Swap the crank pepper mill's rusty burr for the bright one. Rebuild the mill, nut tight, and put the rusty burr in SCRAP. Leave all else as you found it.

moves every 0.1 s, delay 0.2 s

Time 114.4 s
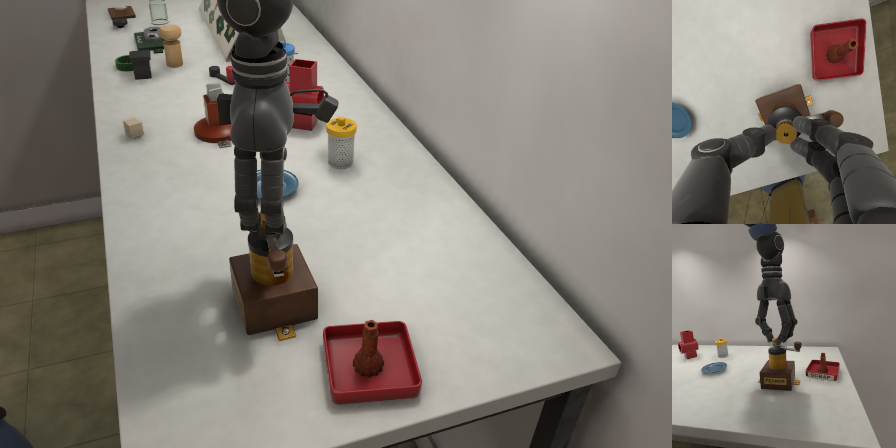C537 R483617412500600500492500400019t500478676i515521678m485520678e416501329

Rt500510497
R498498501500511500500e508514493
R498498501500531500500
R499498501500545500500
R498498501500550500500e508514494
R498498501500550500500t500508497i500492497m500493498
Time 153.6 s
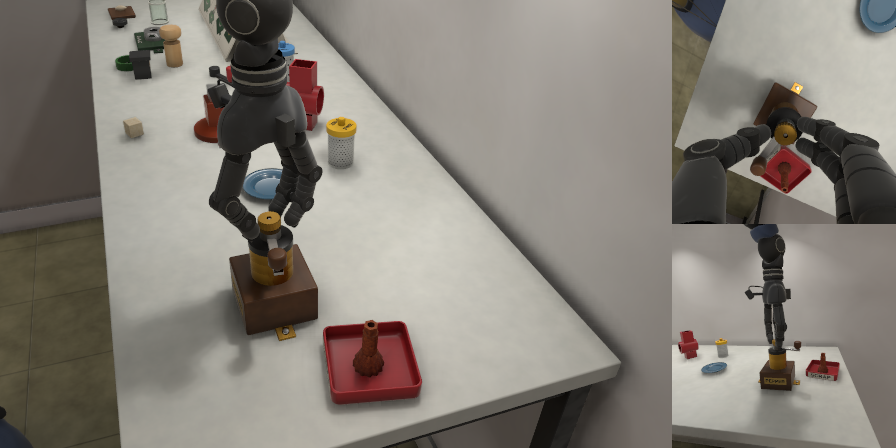C537 R483619411500600500572500569033t500471676i515526678m485527678e419507325

R486459496t500480500i500521500m500521500
R475457492t500477500i500523500m500523500
R471460490e473478491
R473467490t500492500e467469498
R477476493499500501500e470471502
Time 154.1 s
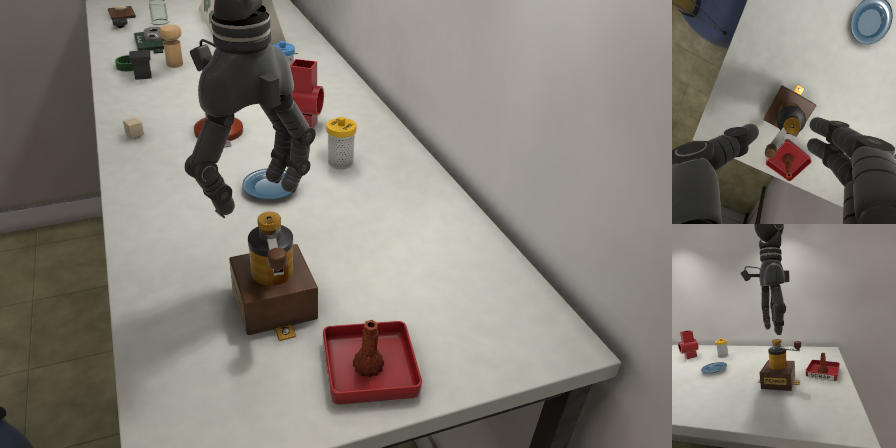C537 R478604409500600500572500570073t500451676i515547678m485547678e411501322

R482484495e480484499
R487492496
R492498497
hold
hold
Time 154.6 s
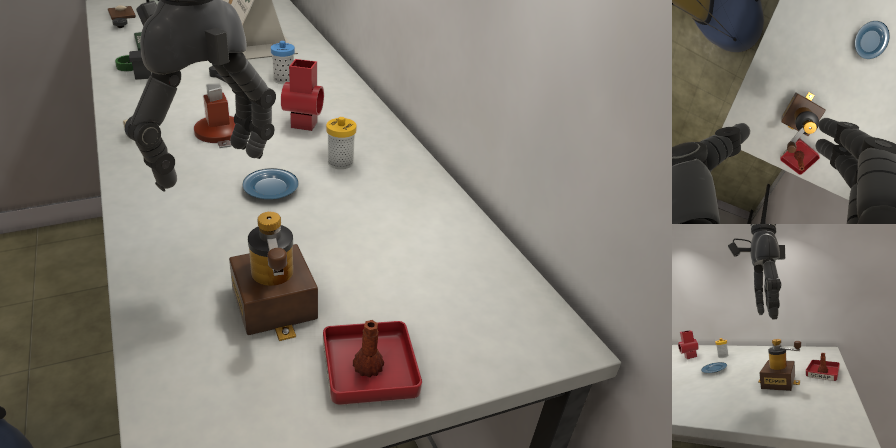C537 R467593406500600500572500570089t500444676i515555678m485555678e398490320

hold
hold
R498499500
hold
hold
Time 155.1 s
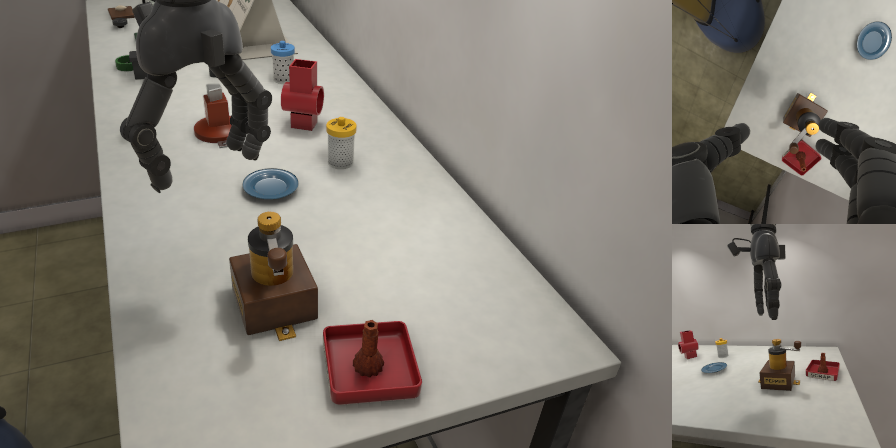C537 R466594405499600500572501569089t500444676i515555678m485555678e398490320

hold
hold
hold
hold
hold
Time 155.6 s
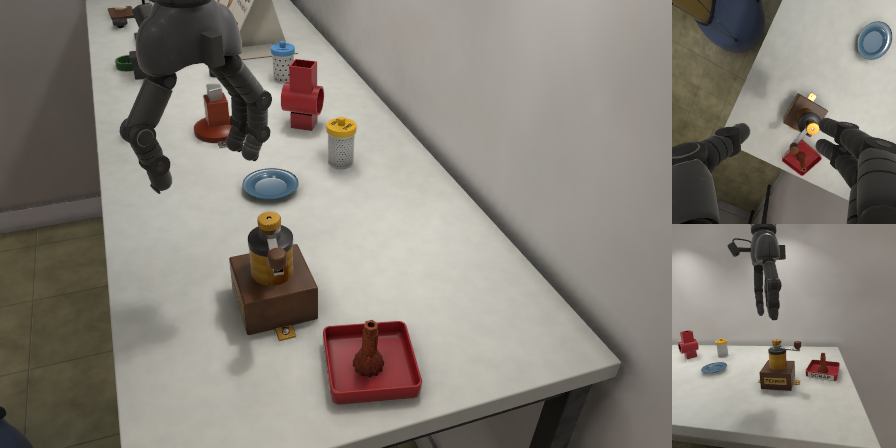C537 R466594405499600500572501569089t500444676i515555678m485555678e398490320

hold
hold
hold
hold
hold
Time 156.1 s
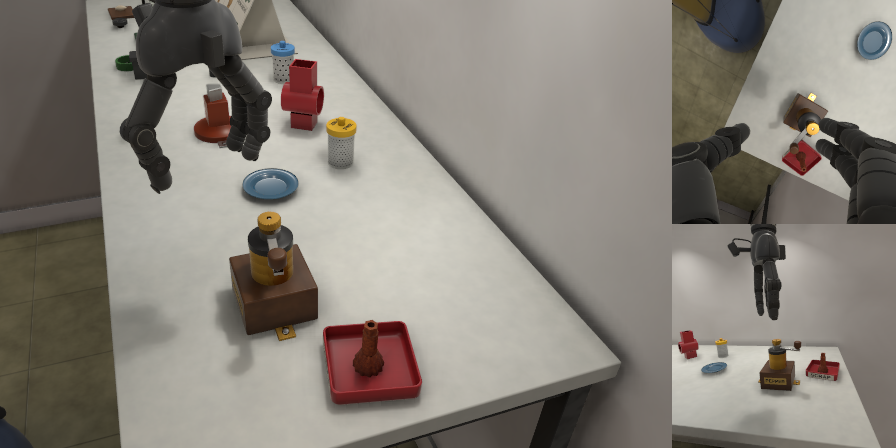C537 R466594405499600500572501569089t500444676i515555678m485555678e398490320

done
